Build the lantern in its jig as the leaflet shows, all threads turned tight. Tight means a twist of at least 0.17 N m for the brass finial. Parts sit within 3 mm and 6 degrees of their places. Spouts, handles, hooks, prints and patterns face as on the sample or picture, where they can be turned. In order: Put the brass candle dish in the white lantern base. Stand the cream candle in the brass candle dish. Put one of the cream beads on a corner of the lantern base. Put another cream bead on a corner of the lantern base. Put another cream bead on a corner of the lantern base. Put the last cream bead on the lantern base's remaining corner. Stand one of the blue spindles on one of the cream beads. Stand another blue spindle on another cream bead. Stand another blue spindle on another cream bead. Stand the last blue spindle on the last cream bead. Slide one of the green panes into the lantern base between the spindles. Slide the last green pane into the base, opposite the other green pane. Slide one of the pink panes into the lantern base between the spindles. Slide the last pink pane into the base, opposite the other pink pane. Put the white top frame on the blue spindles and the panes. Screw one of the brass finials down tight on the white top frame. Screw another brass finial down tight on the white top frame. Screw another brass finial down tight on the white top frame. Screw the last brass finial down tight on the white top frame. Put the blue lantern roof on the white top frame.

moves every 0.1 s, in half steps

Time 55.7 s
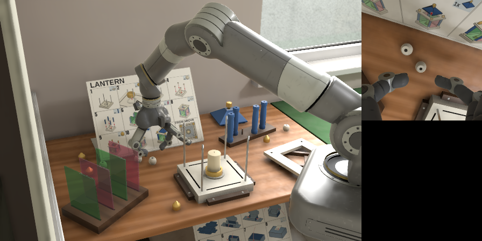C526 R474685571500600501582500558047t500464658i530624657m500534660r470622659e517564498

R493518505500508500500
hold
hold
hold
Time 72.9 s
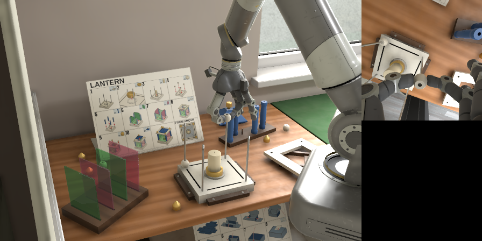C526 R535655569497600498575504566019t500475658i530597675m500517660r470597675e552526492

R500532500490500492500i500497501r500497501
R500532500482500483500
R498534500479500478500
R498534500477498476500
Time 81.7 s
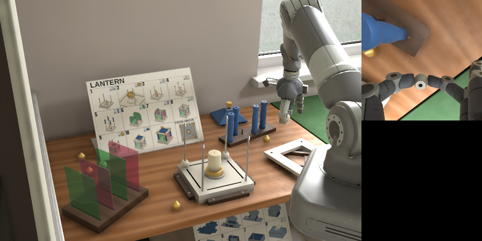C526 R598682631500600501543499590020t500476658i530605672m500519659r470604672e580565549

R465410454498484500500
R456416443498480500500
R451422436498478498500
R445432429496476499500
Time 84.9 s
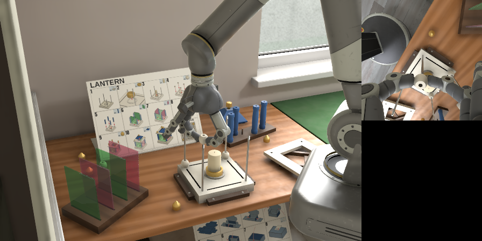C526 R514647521502600499422502562020t500476658i530610669m500519659r470600674e573514477

R499506504
R498510502
R500512500
R500510500
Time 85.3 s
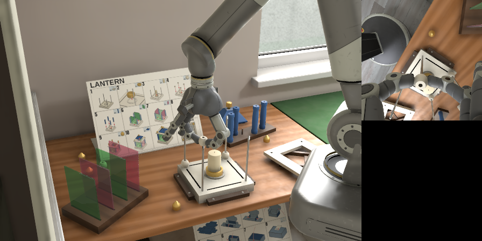C526 R513650521502600498422503562020t500476658i530610669m500519659r470600674e571514478

R500506502
hold
hold
hold
R500510500t500504499m500493497r500498501
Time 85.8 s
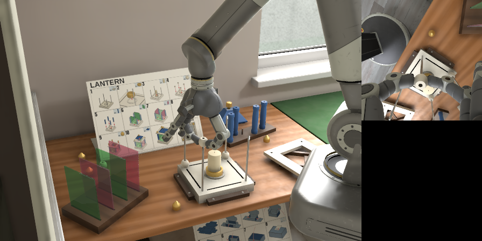C526 R513650521502600499422502562020t500476658i530610669m500519659r470600674e571514479

R500520500t500505499i500499501r500497501
R500528500i500498501m500492497r500496501
R500532500502500498500t500505498r500496501
R502532500511500492500i500499501r500498501
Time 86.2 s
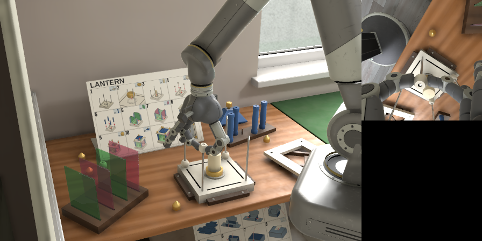C526 R514656521503600499422503562019t500476658i530608670m500518659r470596675e567516481

R500532498520500486500i500496502r500499501
R500534498525500483500r500499501
R500534500527500481500
R500534500529498480500t500505498i500496502
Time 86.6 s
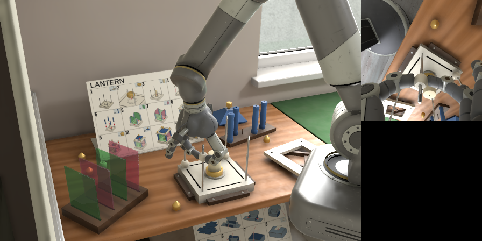C526 R514663522515598515422502563019t500476658i530604672m500518659r470595676e557519478

R500534500529498480500i500495502
R500534498529500480500
R500534500529500480500i500495502
R498536500525498483500t500505498i500495502
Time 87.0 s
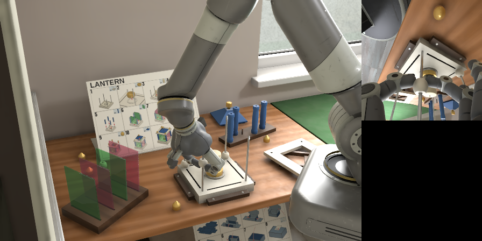C526 R514671522529589535422501563013t500478657i530599674m500515658r470595676e541527470

R500540500518498488500t500504499
R500548500511498494500m500500501
R500552500i500501500m500502501r500502499
R500548500t500500501i500506497m500503502r500506497
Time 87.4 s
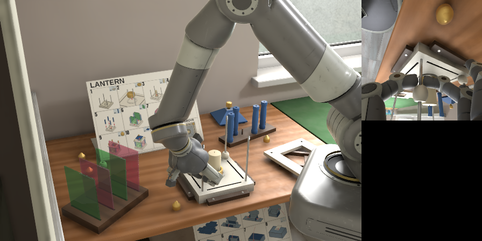C526 R514681522534584543422500562007t500482656i530595676m500512657r470595676e529536466

R502540500t500498502i500523486m500506503r500523487
R502530500t500498501i500521487r500522487
R500520498i500517489r500516489
Ri500511492r500510492
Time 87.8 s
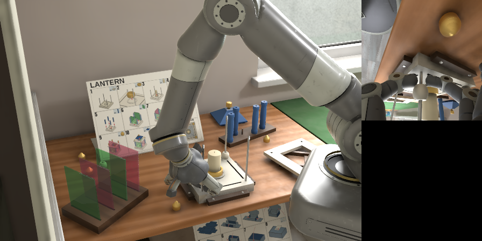C526 R514688522534584543422500562014t500480658i530616664m500518660r470616664e525541466

R500502500i500508493r500508493
Ri500506495
Rr500503497
Rt500496501m500504500
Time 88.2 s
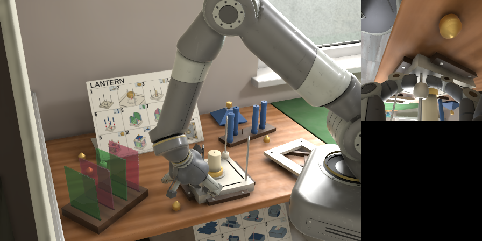C526 R514688522534584543422500562015t500480658i530624657m500518660r470623658e525541466

R500498500t500487502m500512500
Rt500484501m500516500
Rt500487500
hold
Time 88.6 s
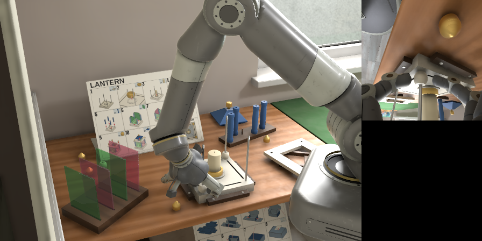C526 R514688522534584543422500562038t500469659i530625657m500530660r470624657e525541466

hold
hold
Rt500499500
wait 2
R495490495
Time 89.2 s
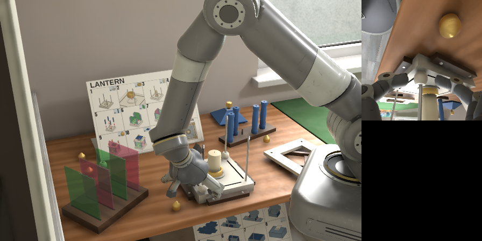C526 R514688522534584543422500562048t500464658i530625657m500534660r470624657e525541466

R492478489
R487460484
R484444481
R483422487498500500500
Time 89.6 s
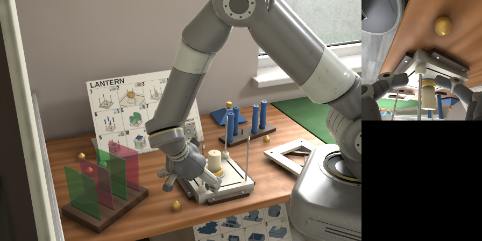C526 R511679519533584543422500562048t500464658i530625657m500534660r470624657e530535464

R483408497498498500500
R476402501496496503500
R461404499494492503500
R443414501494488503500
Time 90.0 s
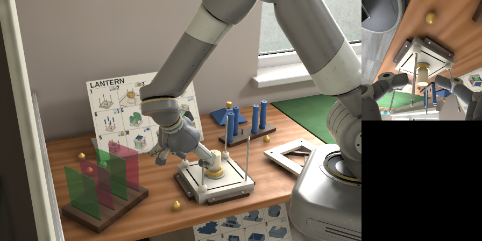C526 R505659518530586542419499559048t500464658i530625657m500534660r470624657e544524465

R429426504493486505500
R415442504489484508500
R407456506487480509500
R403472513487478509500
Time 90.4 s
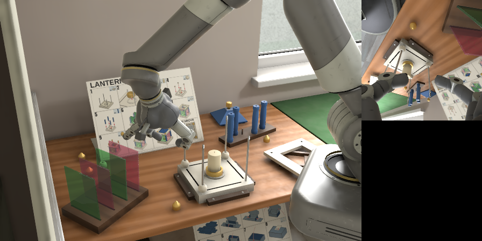C526 R488645519520590538412499548048t500464658i530625657m500534660r470624657e548523467

R400486520485478509500
R400500530483478509500
R404512539483476509500
R410522550483476509500
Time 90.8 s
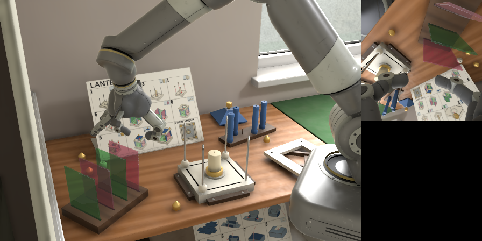C526 R468644523510595531406499535048t500464658i530625657m500534660r470624657e539529474

R417530557483476509500
R423538566483478507500
R430544571483478507500
R439552573483480507500
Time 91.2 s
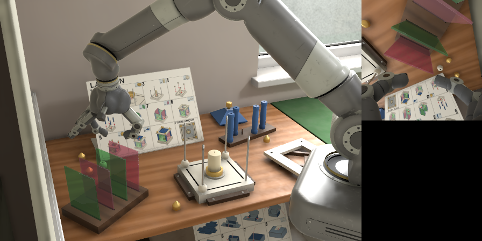C526 R448652537501598518401498516048t500464658i530625657m500534660r470624657e529541489

R446556576485482507500
R451564575487482505500
R455570572487484505500
R460576567489486504500
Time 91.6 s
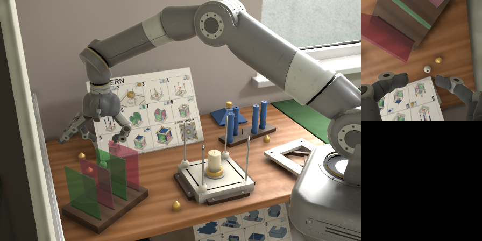C526 R437665553497600507400497503048t500464658i530625657m500534660r470624657e521562505

R467580561491488504500
R477582547493490503500
R482582532494492503500
R489564518
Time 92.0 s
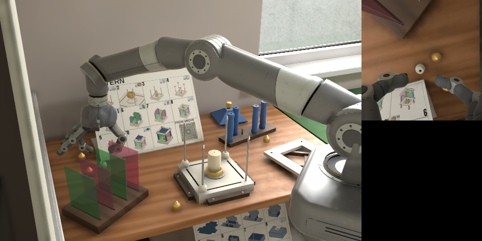C526 R431682563495600500400495495048t500464658i530625657m500534660r470624657e516587514

R496542509
R498518502
hold
hold
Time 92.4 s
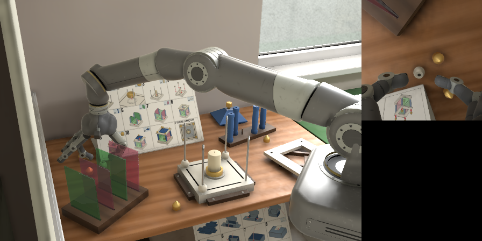C526 R430687564495600500400495495048t500464658i530625657m500534660r470624657e516592515

hold
R500508502t500503500m500497500
R500518502t500511500m500489500
R502532502m500489500
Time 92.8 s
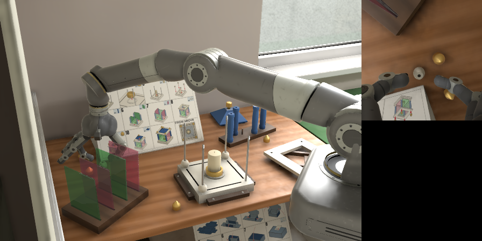C526 R430689564494600500400494495042t500466658i530625657m500531660r470624657e516593515

R503538504t500512500m500488500
R502534502t500501500i500499501m500498499r500499501
R500522502t500502499i500494505m500497498r500494505
R500510500t500501500i500499500m500496500r500501500
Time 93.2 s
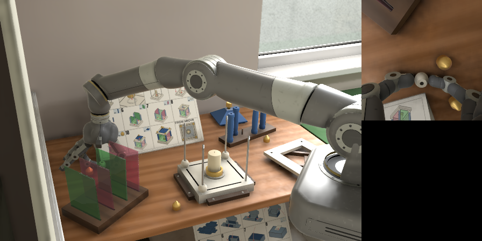C526 R431696565495600500400495495025t500474658i530624658m500523660r470623658e515598516

Ri500501499
Rt500499500m500500501
Rt500501499i500499501m500498498r500498502
Ri500493506m500497498r500493506
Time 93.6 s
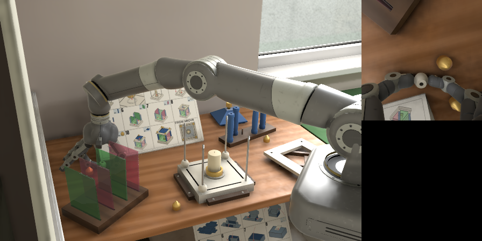C526 R431696565494600500400494495023t500474657i530624657m500521660r470624657e515598516

Rt500503499m500495498
Ri500492506r500492506
Ri500492506r500492506
Ri500492506r500492506
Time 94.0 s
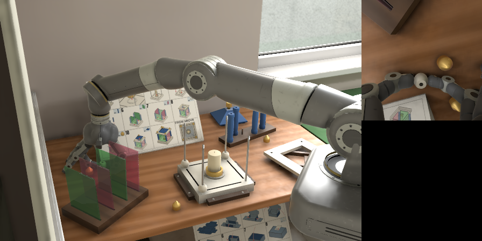C526 R431696565495600500400495495022t500475657i530615664m500520660r470615665e515598516

Ri500492505r500492505
R500500500i500492505r500493505
R500488500t500503499i500492505r500494504
R504472499500504498500i500492505m500495498r500494504
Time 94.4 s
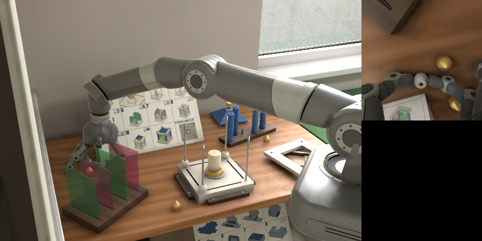C526 R431695565494600500400494495022t500475657i530607670m500520660r470608670e515597516

R516446497500514498500i500493504r500497501
R529426492500526498500
R547412489500540500500r500499500
R558414483500552500500r500496502
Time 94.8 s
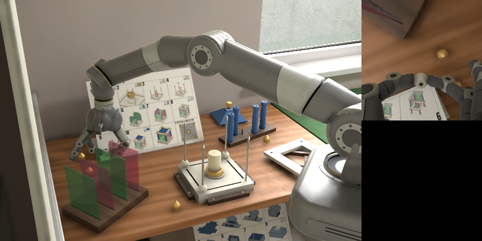C526 R437681563495600501401494514021t500475657i530600674m500520660r470604671e519577514

R566414483500558500500
R570416480498562498500
R572420482498566498500
R573424480500568498500
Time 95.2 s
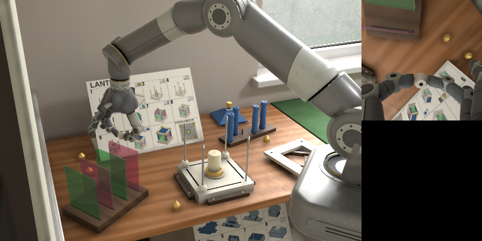C526 R452663559495600503418494557021t500475657i530600674m500520660r470601673e529552506

R575426479500568498500
R575430479500568498500
R576436481500568498500
R575440479498570498500
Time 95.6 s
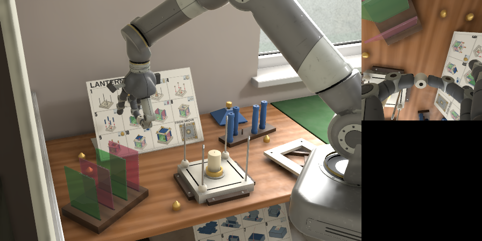C526 R466649555496600506452493588021t500475657i530600674m500520660r470601674e539535495

R575442479498570498500
R574446482500568498500
R574452482499568496500
R574456482499568496500
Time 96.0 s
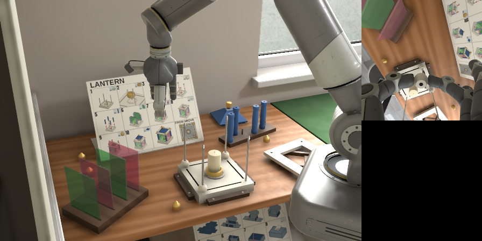C526 R483637551499600506503494600021t500475657i530600674m500520660r470600674e550524485

R574460482500568498500
R574464482500568498500
R574468482500568498500
R574474482500570498500
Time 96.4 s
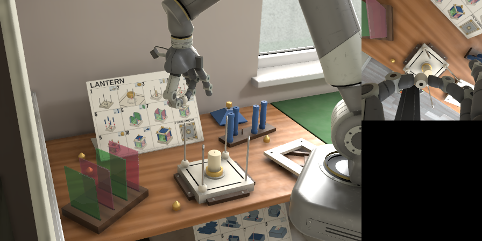C526 R500628547502600506553494585021t500475657i530600674m500520660r470600674e562517477

R576480481500570498500
R576486481500568498500
R574494482500568498500
R574502483499568496500
